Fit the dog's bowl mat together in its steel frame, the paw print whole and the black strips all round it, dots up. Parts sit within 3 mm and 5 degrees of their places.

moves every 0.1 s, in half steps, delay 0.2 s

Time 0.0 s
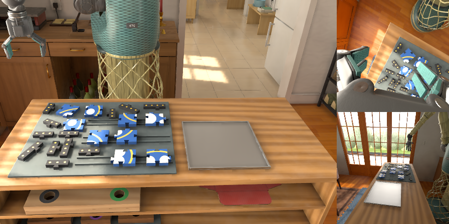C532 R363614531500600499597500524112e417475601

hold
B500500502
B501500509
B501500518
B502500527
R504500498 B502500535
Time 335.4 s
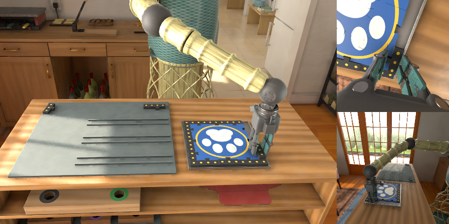C532 R587669462500600498600500505034e492576527

R502494501
R502496501
R502500501
R500504500
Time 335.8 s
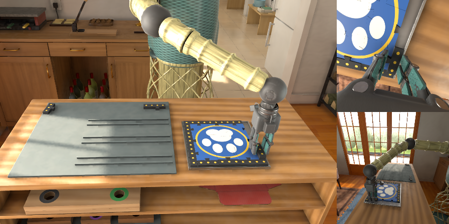C532 R587669462500600498600500505034e491576527

R500506500
R500506500
R500506500
R500506500
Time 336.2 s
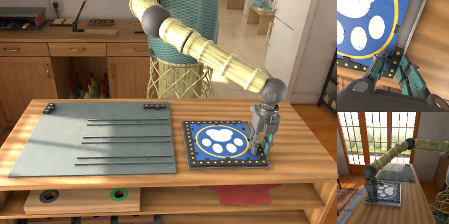C532 R587670462500600498600500505034e492577527

hold
R499502502
hold
R498502499
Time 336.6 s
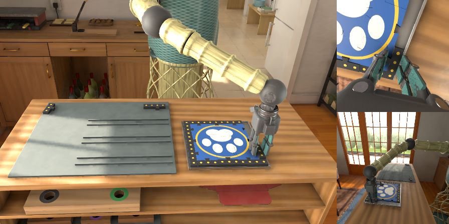C532 R587671462500600498600500505034e492577527

hold
hold
R500500500
R500500500500498500510
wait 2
R500498500500500500500
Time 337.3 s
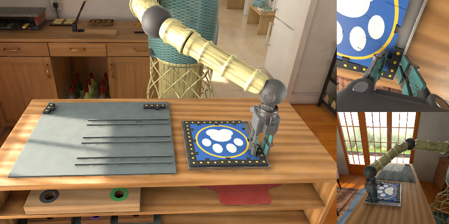C532 R587671462500600498600500505044e492577527

hold
R500492500
R500486500
R502488501
R503494503
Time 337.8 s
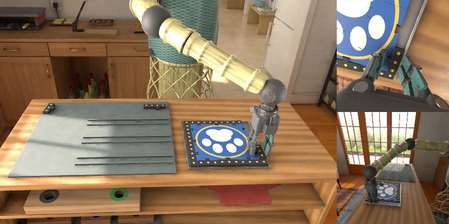C532 R587670462500600498600500505044e491576527

hold
R502500501501502498469
hold
R499498502500500500500
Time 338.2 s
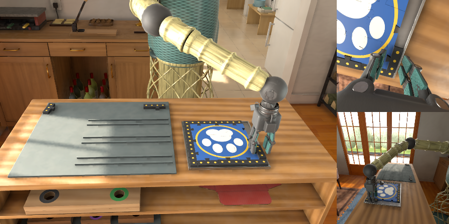C532 R588668462500600498600500505044e492576527

hold
R500500500
hold
R500502500
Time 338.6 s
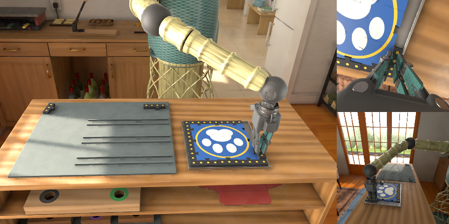C532 R588668462501600498600499505013e491575527

R502504501
R502508501
R502512501
R500512500
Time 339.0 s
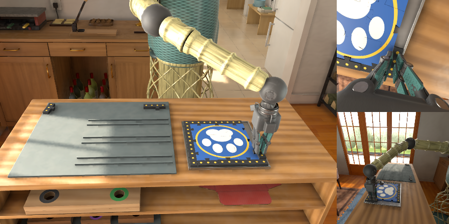C532 R588669462501600499600499505013e492576527

R500516500
R500520500
R502522501e496518499
R502518501
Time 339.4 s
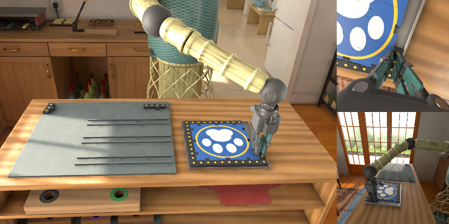C532 R588670462500600499600500504012e492577527

hold
hold
R500506500
R500500500500500500540
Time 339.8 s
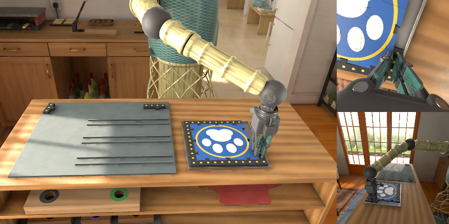C532 R588672462500600499600500504012e492578527

R500490500500500500540
R500478500498500499540
R496466502498502499540
R490460502500504500540
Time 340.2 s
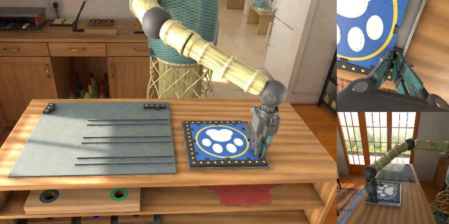C532 R588670462500600499600500504013e492576527

R474462506500510500540e469472497
R453470515500516500532e443468496
R427478524500518500500e422460496
R412484530501520498500e406460499
